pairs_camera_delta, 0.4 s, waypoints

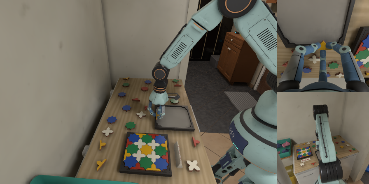R 102 119 817, 0 85 52, -59 42 -69, 14, tips 0 -15 147, 14 9 147, -11 7 146. Base. Camera 591, -1 -85 -52

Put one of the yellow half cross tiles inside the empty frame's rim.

position x=+2 y=+5 z=+5 rotation rx=-0.1 ry=+0.1 rz=-1.9 grip=-14 thumb thumb_x=+0 thumb_y=+6 thumb_z=-3 index index_x=-7 index_y=-5 index_z=-3 middle middle_x=+4 middle_y=-2 middle_z=-2 | base forward=+0 left=+0 turn_left=+0.0
